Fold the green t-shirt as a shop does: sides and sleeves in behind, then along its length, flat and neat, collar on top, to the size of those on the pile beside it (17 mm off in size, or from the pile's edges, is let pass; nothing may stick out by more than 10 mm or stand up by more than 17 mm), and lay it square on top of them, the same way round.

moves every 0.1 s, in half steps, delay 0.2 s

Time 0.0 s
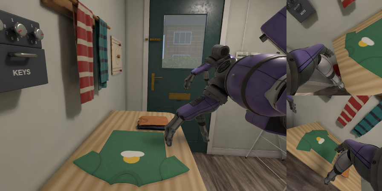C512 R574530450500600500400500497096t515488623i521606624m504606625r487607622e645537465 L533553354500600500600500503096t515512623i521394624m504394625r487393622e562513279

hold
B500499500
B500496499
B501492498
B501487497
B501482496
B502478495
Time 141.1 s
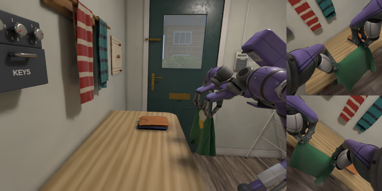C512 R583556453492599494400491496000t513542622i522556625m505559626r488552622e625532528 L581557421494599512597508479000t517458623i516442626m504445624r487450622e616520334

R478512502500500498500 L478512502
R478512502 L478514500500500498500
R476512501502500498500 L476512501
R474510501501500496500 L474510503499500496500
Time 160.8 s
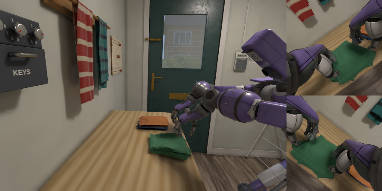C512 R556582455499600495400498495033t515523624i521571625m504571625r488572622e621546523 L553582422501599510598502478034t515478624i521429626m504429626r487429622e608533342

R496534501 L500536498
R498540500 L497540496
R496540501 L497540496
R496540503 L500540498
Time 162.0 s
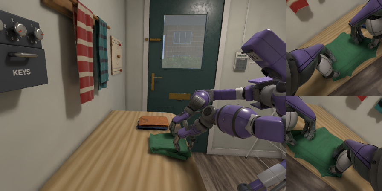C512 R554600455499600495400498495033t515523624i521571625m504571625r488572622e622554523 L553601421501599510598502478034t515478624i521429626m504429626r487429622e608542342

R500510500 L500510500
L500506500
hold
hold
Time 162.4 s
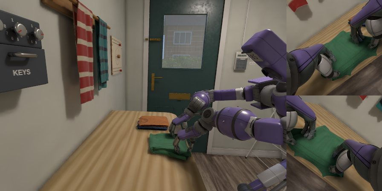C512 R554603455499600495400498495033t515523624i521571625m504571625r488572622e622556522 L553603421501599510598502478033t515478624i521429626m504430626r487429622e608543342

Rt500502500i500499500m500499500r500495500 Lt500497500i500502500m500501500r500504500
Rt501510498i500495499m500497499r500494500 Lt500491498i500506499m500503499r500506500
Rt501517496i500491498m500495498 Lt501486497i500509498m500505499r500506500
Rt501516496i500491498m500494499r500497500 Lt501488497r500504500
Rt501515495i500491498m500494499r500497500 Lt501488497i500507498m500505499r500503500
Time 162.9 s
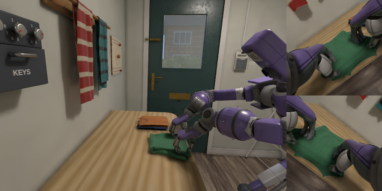C512 R554603455499600495400498495025t516529623i521568625m504569625r488567622e622556522 L553603421501599510598502478025t515472623i521433625m504431625r487433622e608543343

R500502500t501508498m500495500r500496500 L500502500t500493498m500504499r500503500
Rt500505499i500495499m500496499r500496500 Lt500492498i499506499m500505499r500503500
Rt500501501i500497500m500497500r500496500 Lt500496499r500503500
Rt500500501r500497500 Lt500495499i500504500m500503500r500503500
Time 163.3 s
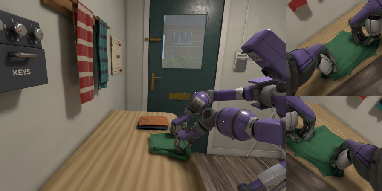C512 R554603455499600495400498495001t517544619i521559623m504562624r488563622e622556522 L553603421501599510598502478005t516459620i521441623m504437624r487437622e608543343

Rm500498500r500497500 Lm500503500r500503500
Rt500500501m500498500r500497500 Li500503500r500503500
Ri500498500 Lt500499501m500502500r500503500
Rt499499500r500498500 Lt500502501i500501500r500503500
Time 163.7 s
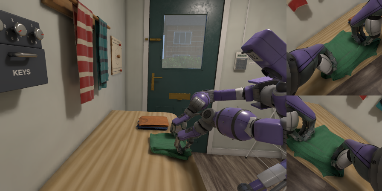C512 R554603455499600495400498495001t516543621i521558623m504560624r488559622e622556522 L553603421501599510598502478000t516455620i521444623m504441624r487441622e608543343

Rt499497501i500499501r500498500 Lt500504502i500500501r500503499
Rt500499500m500499500 Lt500502501i500501500
Rt500505499i499496499m500497500 Lt500499500i500502499m500501500
Rt501512496i499493497m500495499r500499500 Lt501495498i500504498m500503500r500501500
Rt502519492i499488495m501493498 Lt502486494i500508497m500505499
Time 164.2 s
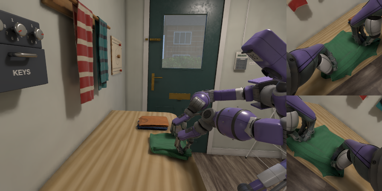C512 R554603455499600495400498495002t516541622i521557624m504558624r488556622e622556522 L553603421501599510598502478000t516458622i521444624m504442624r487445621e608543343

Rt503520491i500487495r500498500 Lt502482492i499511496m501506498
Rt503520490i500486494m501493497 Lt502483492r500501500
Lt503484492i499513495m500504498r500502500
Rt502520490i498485494m500492497r500499500 Lt503484492m500504498
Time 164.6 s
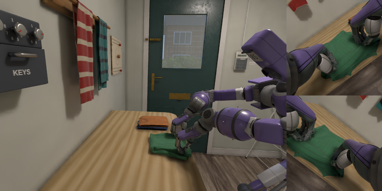C512 R554603455499600495400498495000t516543622i521557624m504556625r488555622e622556522 L553603421501599510598502478000t516453620i521445624m504446623r487446621e608543343

Li500514494r500502500
Rr500499500 Lt503484492m500505498
Rt503521490i500484494r500499500 Li499514494
Lt503484492
Rr500499500 Lr500501500
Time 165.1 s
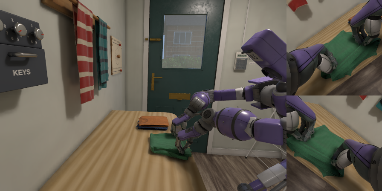C512 R554603455499600495400498495000t516544622i520557625m504556625r488553622e622556522 L553603421501599510598502478000t515452620i522446624m504448623r487448621e608543343

Rm500492496
Li498514494
Ri499484493
Lt504483492
Rt502521490m501495498r500499500
hold
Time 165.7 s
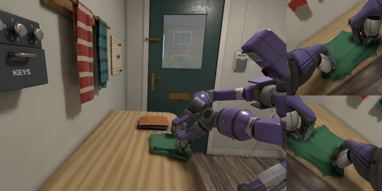C512 R554603455499600495400498495000t517544622i522557625m504552623r488552622e622556522 L553603421501599510598502478000t514452620i521446624m504448623r487449621e608543343

Lm501505498
Rt501518491i497485494m500497498r500501500 Lt503486493i499513495m501504499
Rt499506497i498492497m500501500r500504500 Lt502497499i500506498m500499500r500496500
Rt498494502i498499500m500505502r500507500 Lt501509503i500499500m500495502r500493500
Rt498491502i499501500m500506502r500507500 Lt500513504i501497501m500494502r500493500
Rt499490503m500506502 Lt500511503
Rt499494502m500502501r500501500 Lt500505501i500499500r500499500
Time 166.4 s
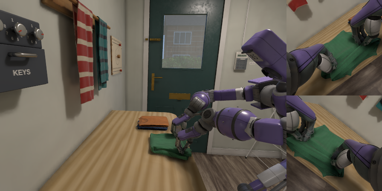C512 R554603455499600495400498495000t516543622i522557625m504554624r488554622e622556522 L553603421501599510598502478000t515454622i521445625m504446624r487446621e608543343

Rt500495500i500504500m500504500r500503500 Lt500505500i500496500m500495500r500496500
Ri500503500m500504500r500503500 Lm500494500
Rm500505500 Lm499494500
Rt500499500m500502500 Lt500501500i500499500
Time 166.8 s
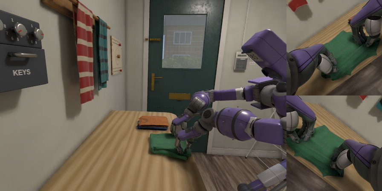C512 R554603455499600495400498495010t515534625i521559625m504558625r488559622e622556522 L553603421501599510598502478007t515464624i521442625m504442625r487441621e608543343

Rt500497500i500503500m500504500r500504500 L500500500t500504500i500496500m500494500r500497500
Rm500504500 Lm500495501
Li500497500
R500498500t500498500i500502500 Lm500498501r500498500
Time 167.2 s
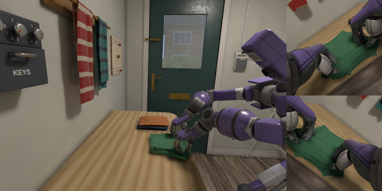C512 R554603455499600495400498495015t515532624i521561625m504563625r488562622e622556522 L553603421501599510598502478016t515468624i521439625m504436625r487438621e608543343

Rt500496500i500504500m500502500r500503500 Lt500503500i500497500m500496500r500496500
L500498500
hold
Ri500502500m500502500r500502500 Li500498500
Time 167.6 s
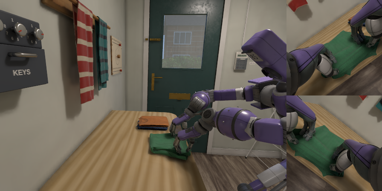C512 R554603455499600495400498495022t515529624i521565625m504566625r488566622e622556522 L553603421501599510598502478023t515471624i521435625m504432625r487434621e608543343

Rt500497500i500503500m500503500r500503500 Lt501503500i500497500m501497500r500498500
Rt500498501i500502501m500502501r500502500 Lt501502500i500499500m501499500r500499500
Rt500496501i500504501m500504501r500503500 Lt500504500i500496500m500496500r500496500
Lt500503500
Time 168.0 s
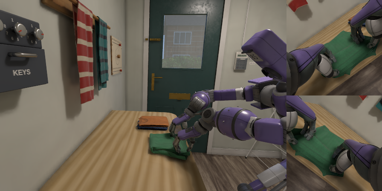C512 R554603455499600495400498495029t515525624i521569625m504569625r488570622e622556522 L553603421501599510598502478030t515474624i521431625m504429625r487431621e608543342

Ri500502500m500502500r500502500 Lm500499500
Lm500501500
Lm500502500
hold
R498498500500500502500
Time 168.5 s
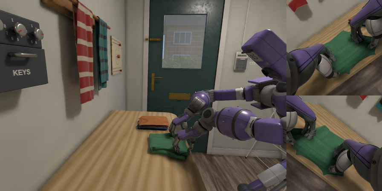C512 R554603455499600495400498495035t515522625i521572626m504571625r488572622e622556522 L553603421501599510598502478035t515478624i521428625m504428625r487428621e608543342

L498498500503500504500
R500496500499500504500 L498496500
R500496500499502506500 L498496498501500504500
L498498500501500504500
R500502500500500502500 L500502500
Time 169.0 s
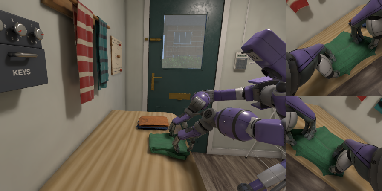C512 R554602455496600494400496495035t515522625i521572626m504571625r488572622e622556523 L553602421499599511598504478035t515478624i521428625m504428625r487428621e609543342

R500506500 L500504500500500502500
R500508500500500502500 L500506500500500502500
R500508500 L500508500500500502500
R500506500 L500508500
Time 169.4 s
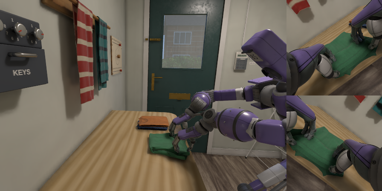C512 R554603456494600494400494496035t515522625i521572626m504571625r488572622e623556523 L552603421497599512597506478035t515478624i521428625m504428625r487428621e609544342

R500504500e500496502
Re500494502
R498502500
Rm500501500
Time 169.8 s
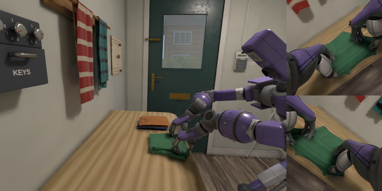C512 R554604456494600495400494496035t515522625i521572626m504571625r488572622e623557523 L552604421496599512597507478035t515478624i521428625m504428625r487428621e609545342

R500502500t501499499
Lm500500501
Rt501502500i500499500r500497500 Lt500499500i500502500m500502500r500502500
Rt500507499i500496499m500498500r500494500 L498502500t501493499i500505499r500506500
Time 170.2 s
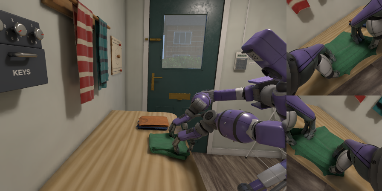C512 R554604456494600495400494496035t515522624i521572626m504572625r488572622e623556523 L552604421496599512597507478035t515478624i521428625m504428625r487428621e609545342

Rt501514497i500492498m500496499 Lt501485497i500509498m500504499
Rt501518496i500490498m500495499 L500502500t501482496i499510498m500505499r500505500
R500502500t501511498i500494499m500497499r500498500 Lt501489497i500506499r500503500
Rt501509498i500494499m500496499r500497500 Lt500494498i500504499m500504499r500504500
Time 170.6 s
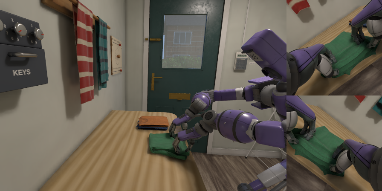C512 R554604456494600495400494496021t516531622i521566624m504569625r488567622e623556523 L552604421496599512597507478020t516468622i521435624m504431625r487433621e609545342

Rt500502500i500497500m500497500r500496500 Lt500501501i500501500m500503500r500504500
Rm500497500 L500502500
Rt499499501r500497500 Lr500502500
Rt500502500i500497500m500497500r500497500 Lt500494498i500505499m500504499r500502500
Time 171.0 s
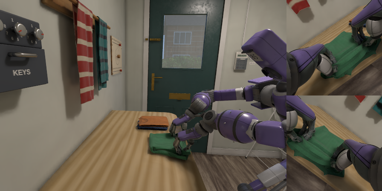C512 R554604456494600495400494496007t517541621i521560624m504565624r488563622e623556523 L552604421496599512597507478008t516461621i521440623m504436624r487438621e609545342

Rt500501500 Lt500495499i500504500
Rt500508497i500494498m500496499r500497500 Lt501487495i500508498m500505499r500502500
Ri500494498m500496499 Lt501488495i500508497m500505499r500502500
Rt500506498 Lt501489496i500508497r500503500
Rt500505499i499496499r500499499 Lt500492497i499507498
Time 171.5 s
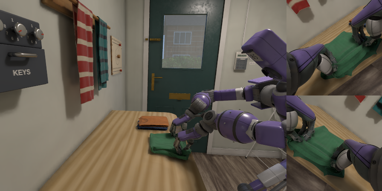C512 R554604456494600495400494496004t516541621i521558624m504562624r488560622e623556523 L552604421496599512597507478001t516457620i521443623m504439623r487440621e609545342

Rt501513495i499491497m500495499r500498499 Lt501485494i499511497m500505499r500502500
R500502500t502517492i499488495m500494498 Lr500502500
Rt502518492i500486495m501494498r500498500 Lt502483492i499513495m500506498
Rt502518492m501494498 Lt502481492i499514495m501506498r500502500
Ri499486495 Lt502481491i499515494r500502500
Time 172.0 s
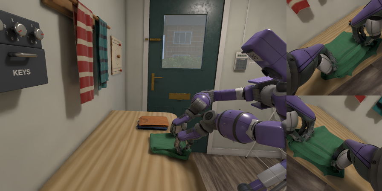C512 R554604456494600495400493496000t516544621i521558624m504560624r488557621e623556523 L552604421496599512597507478000t516457621i521443624m504442624r487444621e609545342

Rt502519491i498485494m500493497r500498500 Lm500506498
Lt502480491i500516494m500507498r500502500
Rt502519491m500493497r500498500
Ri500484494
Lt502479490i499517493m500507497r500502500
Li499518493
Rm500492498r500499500
Lm501507497
Rt502520490 Lt501478489m501507497
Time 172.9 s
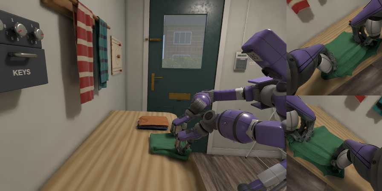C512 R554604456494600495400493496000t516544621i521558625m504559624r488555622e623557523 L552604421496599512597507478000t517456622i522442625m504444624r487448622e609545342

Ri499483493m501492496r500498500
Rt502521490
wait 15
R500500500 L500498500
R498496500 L498494500
R498488500 L498488500
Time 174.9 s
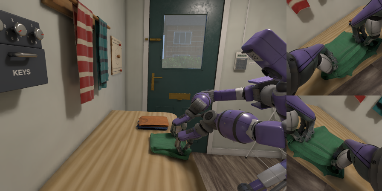C512 R554604456494600495400493496000t516544622i521558625m504558625r487554622e623556523 L552604421496599512597507478000t518456622i523443625m504445624r487448622e609545342

R496482499 L496482501
R494474499 L494476501
R492470500 L492472502r500501500
R490468500500500498500 L490468502500500498500
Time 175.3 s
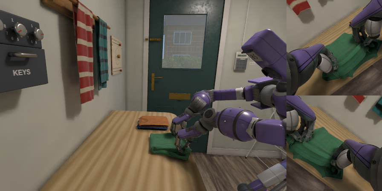C512 R553601456494600495400494496000t516544622i521558625m504558625r487553622e623556523 L552601421496599512597507478000t518456622i523443625m504446624r487448622e609544342

R488466500 L488464502e495474507
R486464501500500498500 L484464501500500498500
R484464501499500496500 L482462501499500496500
R480464500 L482466501
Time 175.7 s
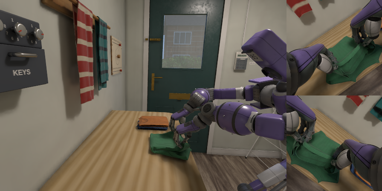C512 R551594455495600494400495496000t516544622i521559625m504558625r487553622e621553522 L549594422497599512597506478000t518456622i523443625m504446624r487449622e608540342

R480466500502500498500e487476486 L480466504500500498500
R478466500502500498500e487472486 L476468503500500498500
R478470502499500496500 L476470503497500496500
R480476502 L480476502
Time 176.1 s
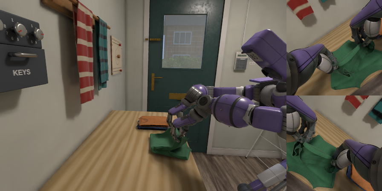C512 R547587456497600495400497496000t516544622i521558625m504558625r487553622e619548520 L545587422499599511598503478000t518456622i523443625m504446624r487449622e607536345

R482478501500500498500 L480476502500500498500
R484480501 L482480501
R486486501502500498500 L484486501500500498500
R490492500 L490492500
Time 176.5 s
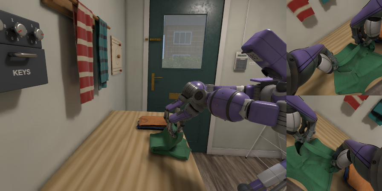C512 R543581456499600494400499496000t516544622i521558625m504558625r487553622e617545517 L541581423501599511598501478000t518456622i523443625m504446624r487449622e606533348

R492494500 L494494499
hold
hold
hold
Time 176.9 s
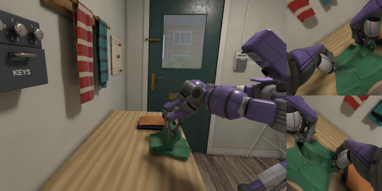C512 R541580456500600495400500496000t516544622i521558625m504558625r487553622e616543515 L539580422502599510598500478000t518456622i523443625m504446624r487449622e605533349

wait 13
R498496500 L496496501
R494490501 L492492502
R488482500 L486482503
R482476501 L482476501
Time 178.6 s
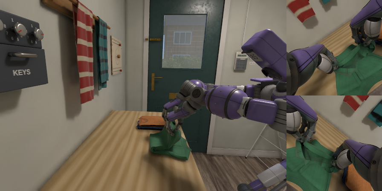C512 R541580456500600495400500496000t516544622i521558625m504558625r487553622e616543515 L539579422502599510598500478000t518456622i523443625m504446624r487449622e605533350

R478470500 L478468500
R474464503 L474466501
R474464503 L472464503e494478522
R474464503 L472464503
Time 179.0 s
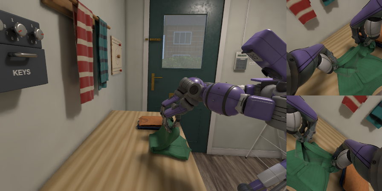C512 R537575456500600495400500496000t516544622i521558625m504558625r487553622e614541513 L535575423502599510598500478000t518456622i523443625m504446624r487449622e604531352

R476468501 L476466503
R480472500 L480472500
R486480501 L484478501
R490486502 L490488500
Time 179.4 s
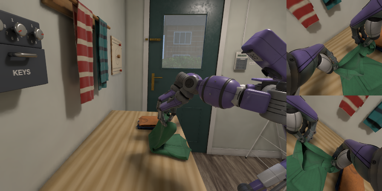C512 R532567457500600495400500496000t516544622i521558625m504558625r487553622e612537508 L530567423502599510598500478000t518456622i523443625m504446624r487449622e603527357

L496494501
hold
R500500500
hold
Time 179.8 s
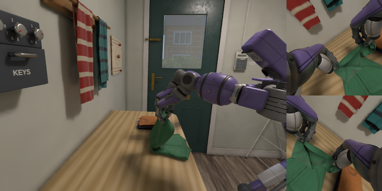C512 R530564457500600495400500496000t516544622i521558625m504558625r487553622e611535506 L527564423502599510598500478000t518456622i523443625m504446624r487449622e602526359

hold
hold
hold
hold
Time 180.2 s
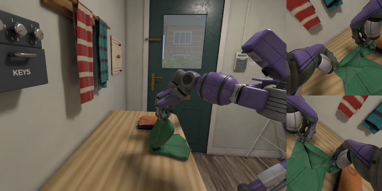C512 R530564457500600495400500496000t516544622i521558625m504558625r487553622e611535506 L527564423502599510598500478000t518456622i523443625m504446624r487449622e602526359

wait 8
B502500500
B510500500
B524500500
B540499500
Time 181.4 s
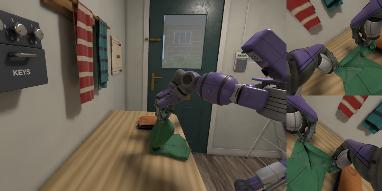C512 R529564457500600495400500496000t516544622i521558625m504558625r487553622e611535506 L527564423502599510598500478000t518456622i523443625m504446624r487449622e602526359

B552499500
B559500500
B560500500
B557500500
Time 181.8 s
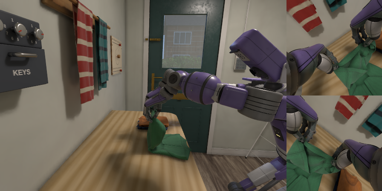C512 R511564459500600495400500496000t516544622i521558625m504558625r487553622e596535507 L509564425502599510598500478000t518456622i523443625m504446624r487449622e588526360

B551500500
B539500500
B525499500
B510500500
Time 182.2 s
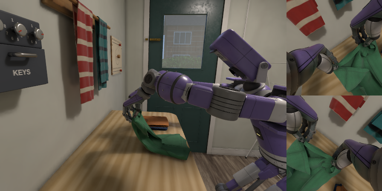C512 R488565460501600495400500496000t516544622i521558625m504558625r487553622e572535509 L486565427502599510598500478000t518456622i523443625m504446624r487449622e564526362

hold
hold
hold
hold
